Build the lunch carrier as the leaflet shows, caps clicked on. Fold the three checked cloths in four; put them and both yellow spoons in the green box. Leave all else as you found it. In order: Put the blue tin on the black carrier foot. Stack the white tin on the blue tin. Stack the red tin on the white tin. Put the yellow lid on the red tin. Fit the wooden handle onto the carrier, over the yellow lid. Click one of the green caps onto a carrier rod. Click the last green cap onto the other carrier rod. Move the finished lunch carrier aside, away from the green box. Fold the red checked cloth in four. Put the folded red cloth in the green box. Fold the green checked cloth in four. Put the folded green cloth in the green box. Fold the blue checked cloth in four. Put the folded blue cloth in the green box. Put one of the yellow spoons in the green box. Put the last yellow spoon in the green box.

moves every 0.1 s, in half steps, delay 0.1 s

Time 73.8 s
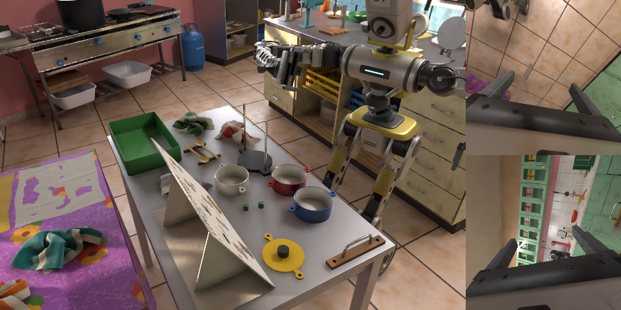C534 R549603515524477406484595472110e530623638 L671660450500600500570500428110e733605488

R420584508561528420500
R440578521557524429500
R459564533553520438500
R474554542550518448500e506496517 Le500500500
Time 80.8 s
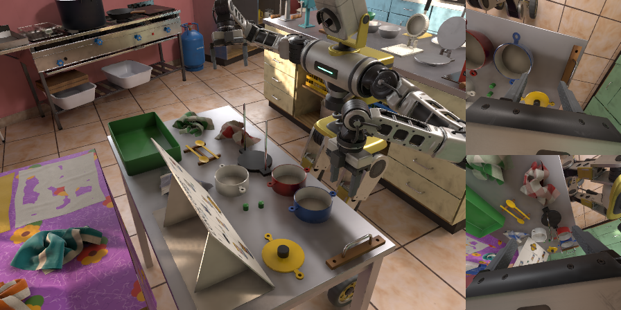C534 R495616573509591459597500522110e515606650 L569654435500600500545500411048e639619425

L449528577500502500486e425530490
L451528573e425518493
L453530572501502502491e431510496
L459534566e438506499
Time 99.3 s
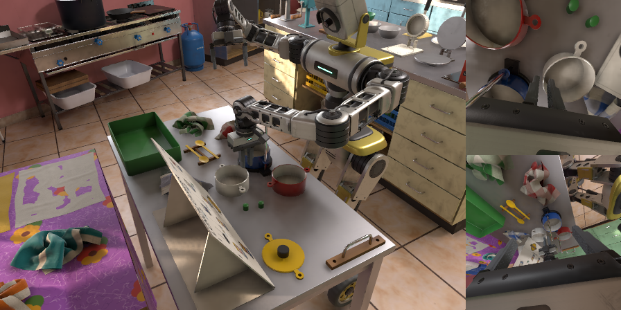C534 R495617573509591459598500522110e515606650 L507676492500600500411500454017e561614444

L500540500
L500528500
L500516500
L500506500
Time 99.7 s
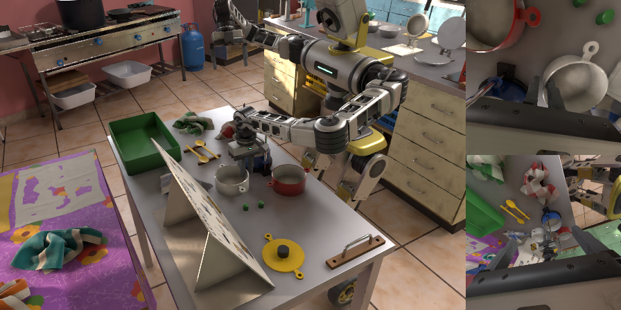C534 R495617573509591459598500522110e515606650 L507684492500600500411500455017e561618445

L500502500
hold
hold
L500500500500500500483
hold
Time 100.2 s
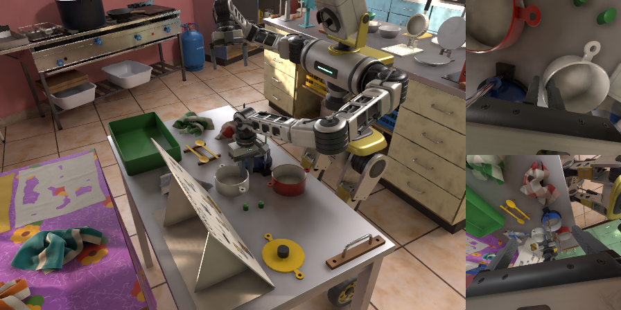C534 R495617573509591459598500522110e516606650 L507684492500600500411500455017e561619445

hold
hold
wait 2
L500486500
L500470500
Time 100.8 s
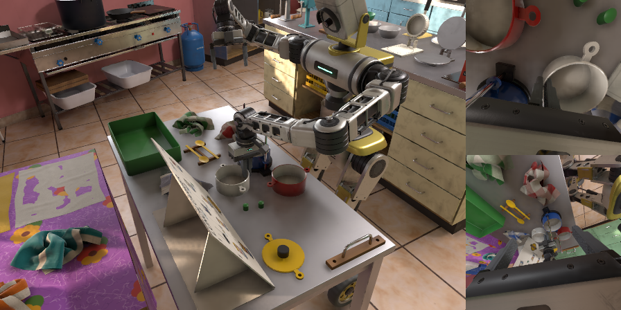C534 R495617573509591459598500522110e516606650 L507684492500600500411500454005e561619445

L498444501
L498424501e498458497
L500412500e500448496
L499406498
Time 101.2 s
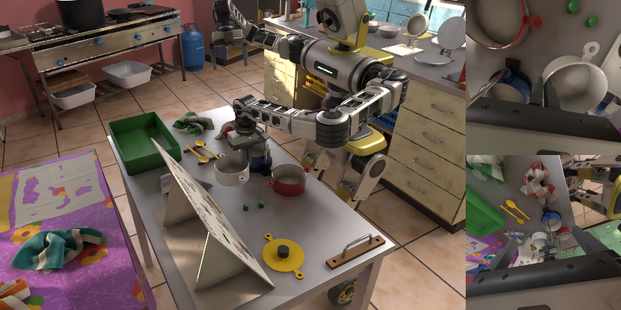C534 R495617573509591459598500522110e516606650 L507671492500600500411500455005e561613444

L499404498
L500404500
L498406501
L498406501
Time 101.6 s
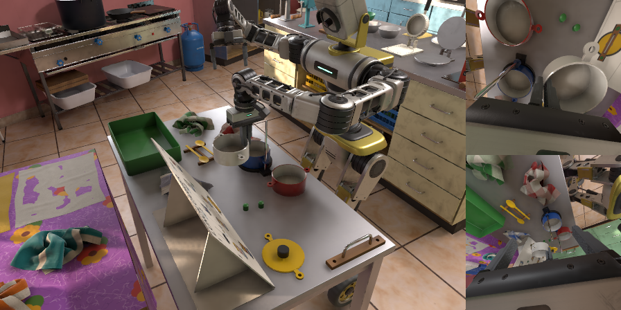C534 R495617573509591459598500522110e515606650 L507650492500600500411500455005e561603444

L503408508e499448513
L508412516
L516426530e499452517
L523444545e502450518
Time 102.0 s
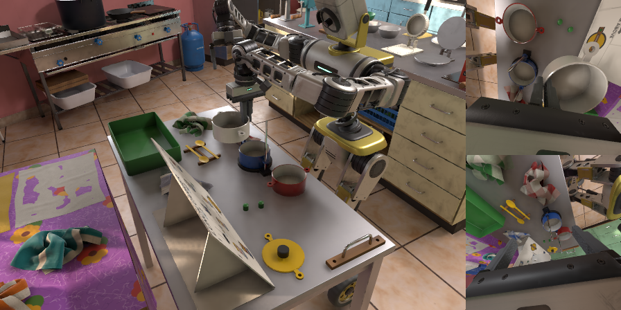C534 R495617573509591459598500522110e515606650 L508631494500600500411500454005e560593447

L532464558e500456519
L539482566e496472519
L543494570
L543498572
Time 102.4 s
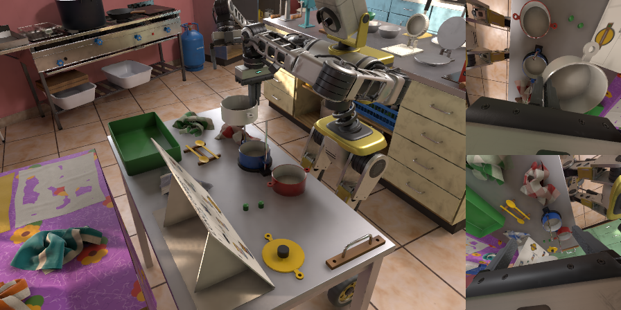C534 R495617573509591459598500522110e516606650 L515624507500600500411500455005e560584451

L542500571
L541502566
L534508554
L525518541
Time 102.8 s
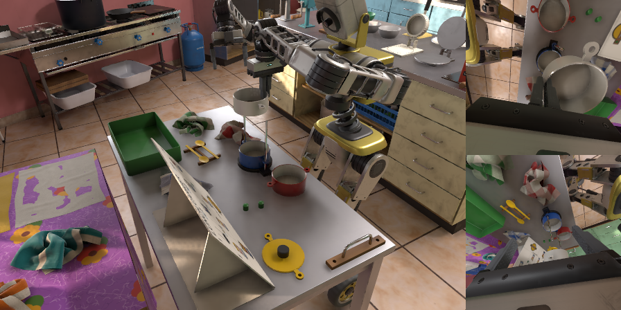C534 R495617573509591459598500522110e516606650 L525625522500600500411500455005e557582457

L515530524
L504538510e496510500
L501540502
L500536500
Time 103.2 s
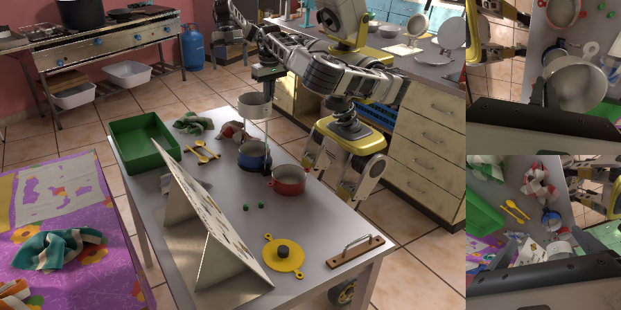C534 R495617573509591459598500522110e516606650 L527632526501600500411501455005e554583460

L500528500
L499516498
L499508498
L500502500
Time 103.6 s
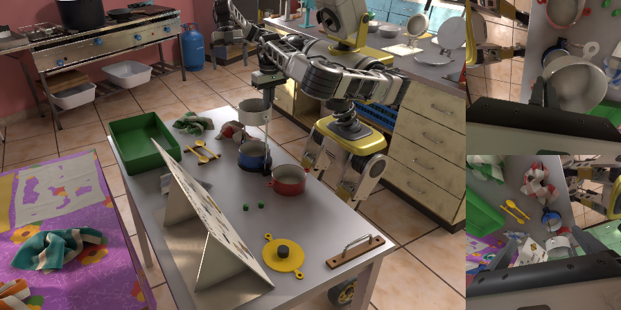C534 R495617573509591459598500522110e516606650 L527637526500600500411500454005e554586459

hold
L500498500499500503500
L500498500
hold
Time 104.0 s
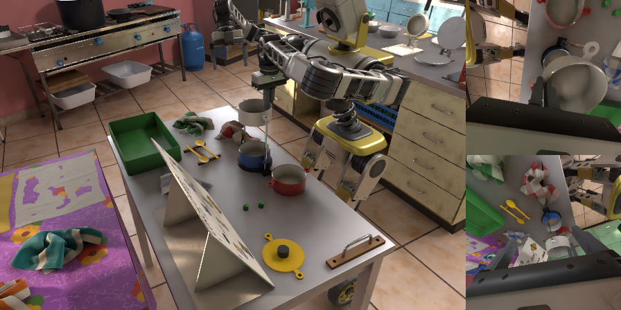C534 R495617573509591459598500522110e516606650 L527637526500600500411500455005e554586459

hold
L500500500500498500500
hold
L499504498
L499506498
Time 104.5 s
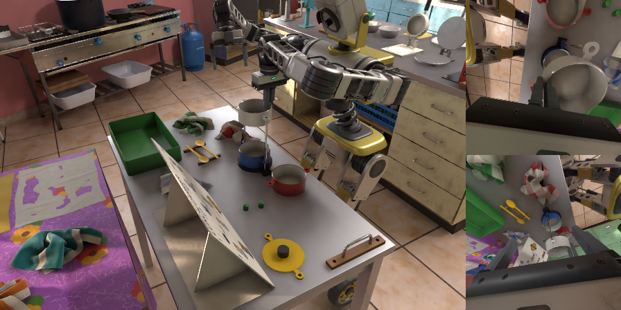C534 R495617573509591459598500522110e516606650 L527637526500600500411500454005e554586459

L500508500
L500510500
L500510500
L500510500500498500500
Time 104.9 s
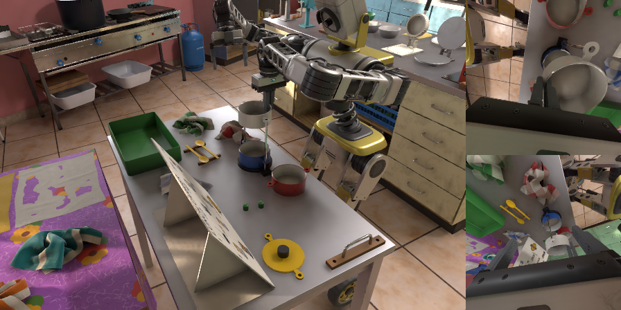C534 R495617573509591459598500522110e516606650 L527639526500600500411500454005e553587458

L500510500
L500510500
L500510500
L500510500
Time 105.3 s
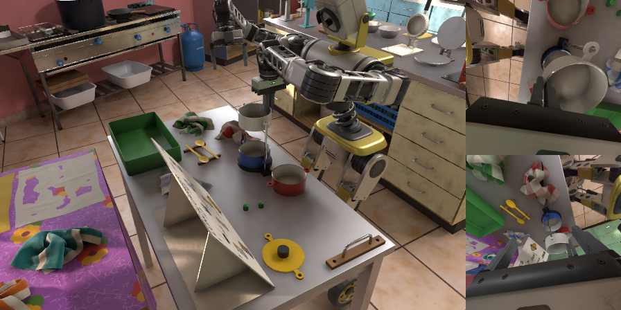C534 R495617573509591459598500522110e516606650 L527642526500600500412500453005e553589458

L500508500
L500506500
hold
L500500500
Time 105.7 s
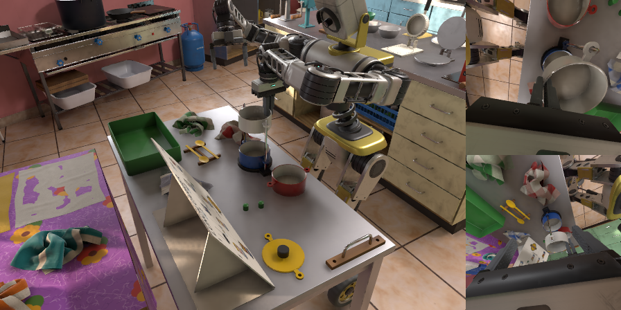C534 R495617573509591459598500522110e516606650 L527644526500600500412500453005e553590458

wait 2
L500504500
L500512500
L500524500
L500534500
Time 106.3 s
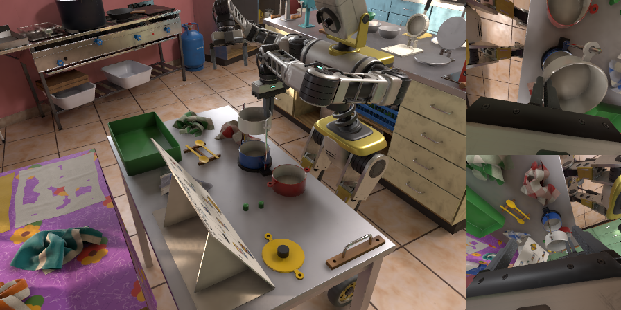C534 R495617573509591459598500522110e516606650 L527646526500600500412500453005e553591458

L500540500
L500542500
L500542500e497514499
L500542500
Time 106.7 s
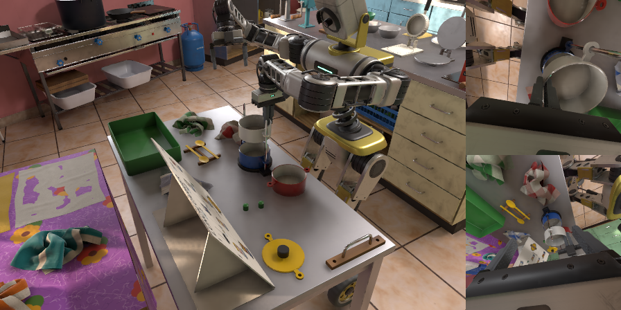C534 R495617573509591459598500522110e516606650 L527654526500600500412500453005e552595458

L500540500
L500536500
L500526500
L500516500
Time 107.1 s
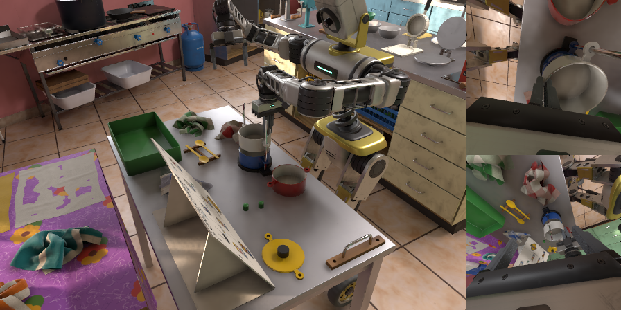C534 R495617573509591459598500522110e516606650 L527663526500600500412500453005e551599458

hold
hold
L500500500
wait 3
L500500500
L500502500
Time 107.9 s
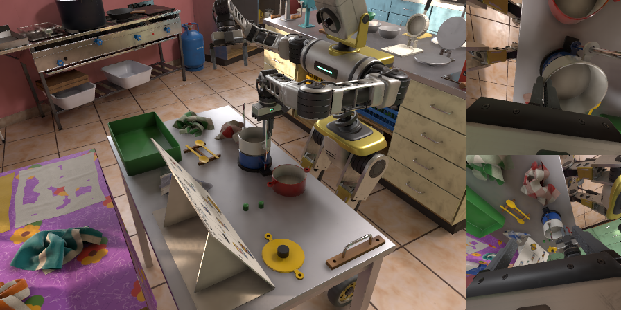C534 R495617573509591459598500522110e515606650 L527666526500600500412500453005e551601458

L500506500
L500506500
L500506500
L500506500
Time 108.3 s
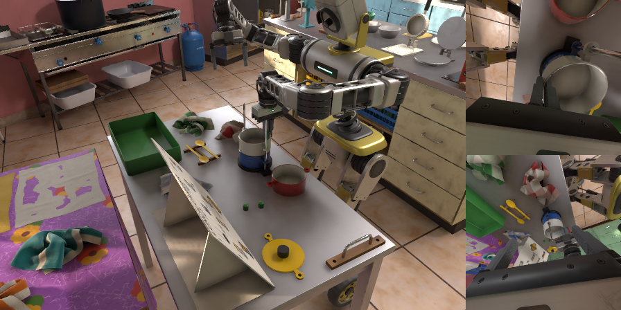C534 R495617573509591459598500522110e516606650 L527667526500600500412500453005e551601458

L500506500
L498506501
L500508500
L500498500
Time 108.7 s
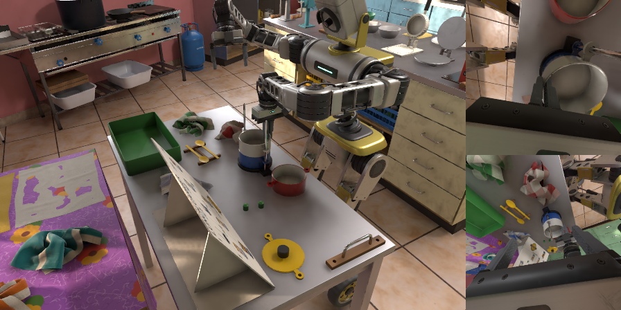C534 R495617573509591459598500522110e516606650 L527668526500600500412500453005e550602458

hold
hold
L500500500
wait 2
L500500500500500500512
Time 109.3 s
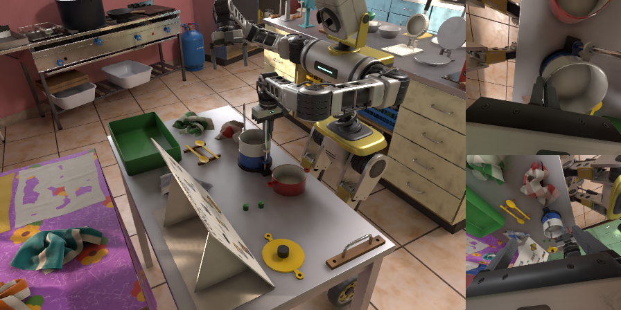C534 R495617573509591459598500522110e516606650 L527668526500600500412500453005e550602458

hold
hold
hold
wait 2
L500488500
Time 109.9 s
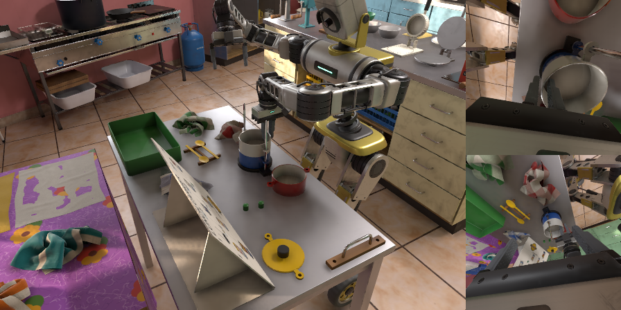C534 R495617573509591459598500522110e516606650 L527668526500600500412500453017e550602458

L500470500
L500448500
L500430500
L500416500
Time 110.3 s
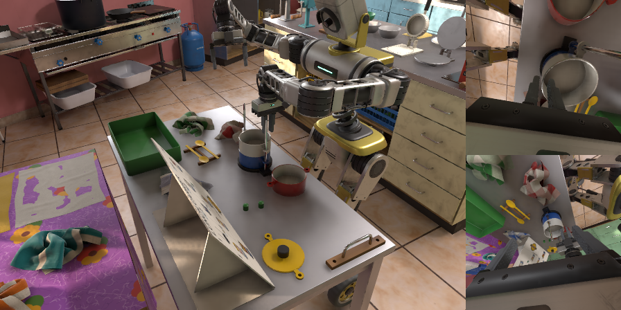C534 R495617573509591459598500522110e516606650 L527660526500600500412500453017e551599458

L500412500
L501412497e511452503
L501416494500502500500e514454500
L507430484500510500500
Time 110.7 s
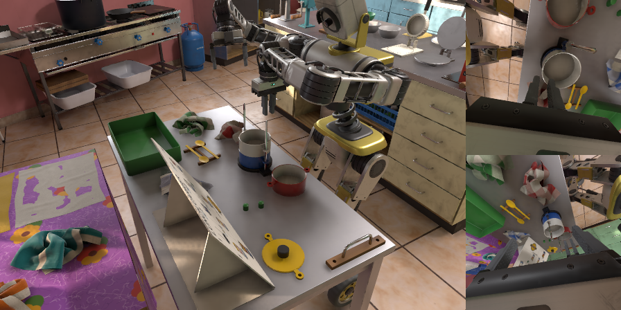C534 R495617573509591459598500522110e516606650 L527640526500600500412500453017e553589458

L514450470500516500500
L522474456500524500500
L528490443499530498500
L531498436499534498500
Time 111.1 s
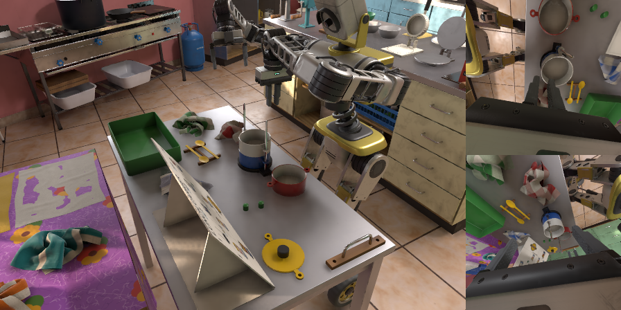C534 R495617573509591459598500522110e515606650 L531631518499600500406500467017e558585453

L533500435500536500500
L531500436500536500500
L531502436499534498500e550512452
L529504437499534498500
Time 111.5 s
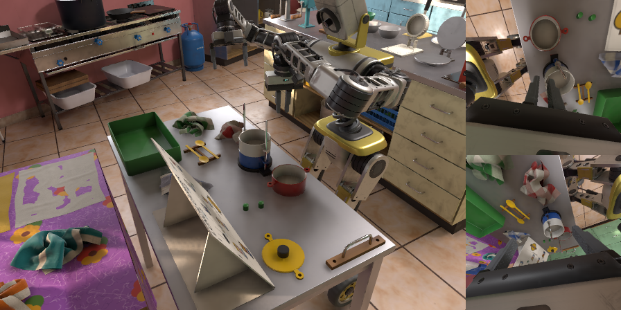C534 R495617573509591459598500522110e515606650 L537631504500600500400500493017e567590441

L528506440500534500500
L524512445500534500500
L520520452497536499500
L515528460497536499500
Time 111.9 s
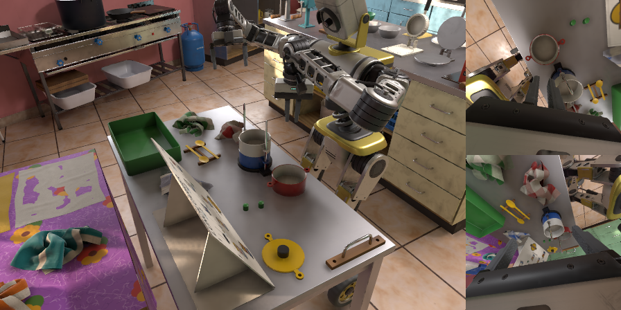C534 R495617573509591459598500522110e516606650 L543633491500600501402500519017e579594431

L510532463500534500500
L511534465500534500500
L511534465500536500500
L509534466500536500500
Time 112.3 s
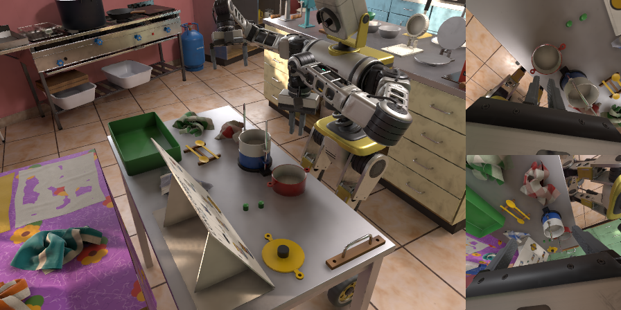C534 R495617573509591459598500522110e516606650 L546640483500600500410500544017e586601426

L509536466500534500500
L509536466500534500500
L510538468500534500500
L507542474498532501500
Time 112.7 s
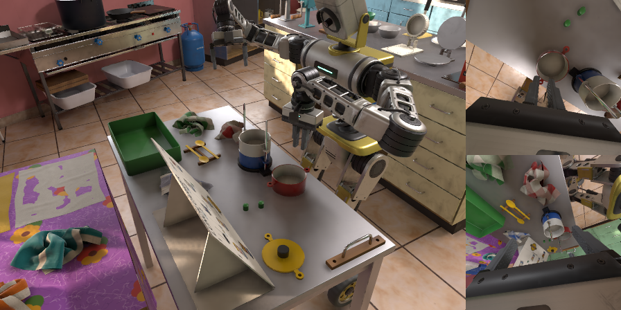C534 R495617573509591459598500522110e516606650 L548648475500600500425500566017e595606423

L504548481498528501500
L504556491500524500500
L502562496500522500500e508520502
Re499500503 L500560500500520500500e506516499
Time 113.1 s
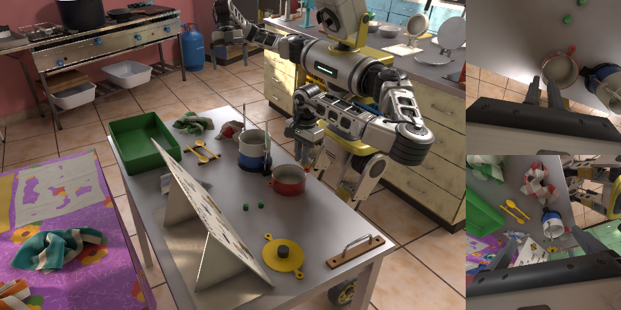C534 R495617573509591459598500522110e516606650 L549660472500600500440500580017e600612422

L500554500500518500500e504518500
L500542500500514500500
L500526500500508500500
L500512500
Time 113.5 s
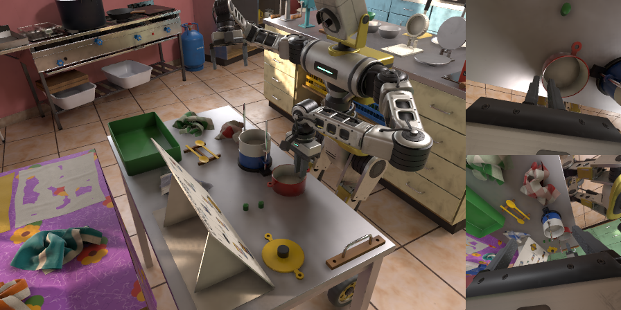C534 R495617573509591459597500522110e515607650 L549670472500600500451500587017e601616422

hold
hold
L500504500
L500512500
L500520500500502500500
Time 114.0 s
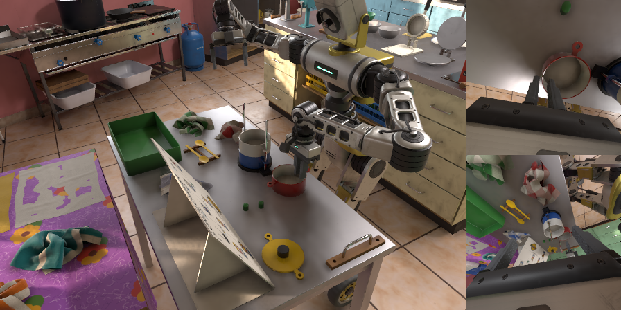C534 R495617573509591459597500522110e515606650 L549671472500600500451500587017e601617422

L500526500
L500532500
L500534500498500501500
L500532500
